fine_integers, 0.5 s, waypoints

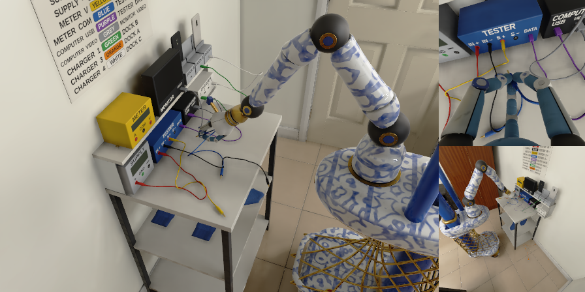R 647 32 913, 74 -2 -67, -46 -74 -48, 4, tips 0 -8 145, 9 5 146, -10 5 146. Base. Camera 180 912 1749, 31 -67 -67, -92 -38 -4
64710,3158,91269,-24675,9632,-11047,384,0,-815,14535,907,462,14640,-1013,530,14645,0,0,0

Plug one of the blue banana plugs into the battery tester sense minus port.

71585,693,87405,-17385,14478,-10613,496,0,463,13785,-1331,-422,13234,1239,-425,13193,20,0,0
